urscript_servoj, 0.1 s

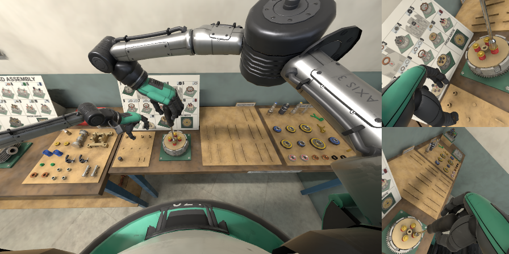R joints 104 -10 -104 69 100 -116 166, 406 60 278, -1 -1 -100, -2 -100 1, 35, tips 15 23 124, 22 71 125, 4 73 126, -12 66 122, -27 68 109. L joints 63 70 -86 111 68 -37 10, 446 216 113, -2 0 -100, -80 60 1, 60, tips 15 -9 124, 23 -84 126, 6 -84 125, -10 -41 66, -21 -39 59. Torso joints 410. Base. Head -3 51. Camera 80 -4 595, 62 -3 -78, -5 -100 0
servoj([1.8082, -0.1751, -1.8219, 1.2112, 1.7452, -2.0246, 2.8957]) # right
rq_move(163) # right
set_thumb([0.015, 0.023, 0.124]) # right
set_index([0.022, 0.071, 0.125]) # right
set_middle([0.004, 0.073, 0.126]) # right
set_ring([-0.012, 0.066, 0.122]) # right
set_little([-0.027, 0.068, 0.109]) # right
servoj([1.0998, 1.2186, -1.4928, 1.9379, 1.1833, -0.6540, 0.1718]) # left
rq_move(96) # left
set_thumb([0.015, -0.009, 0.124]) # left
set_index([0.023, -0.084, 0.126]) # left
set_middle([0.006, -0.084, 0.125]) # left
set_ring([-0.010, -0.041, 0.066]) # left
set_little([-0.021, -0.039, 0.059]) # left
set_torso([0.410])
set_base([0.000, 0.000, 0.0000])
set_head([-0.0514, 0.8884])

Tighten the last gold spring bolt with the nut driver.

rq_move(159) # right
set_thumb([0.015, 0.022, 0.124]) # right
set_index([0.021, 0.072, 0.125]) # right
set_middle([0.004, 0.072, 0.125]) # right
set_ring([-0.012, 0.072, 0.122]) # right
set_little([-0.027, 0.074, 0.109]) # right
rq_move(95) # left
set_ring([-0.010, -0.040, 0.066]) # left
set_base([0.000, 0.000, 0.0002])
set_head([-0.0526, 0.8859])
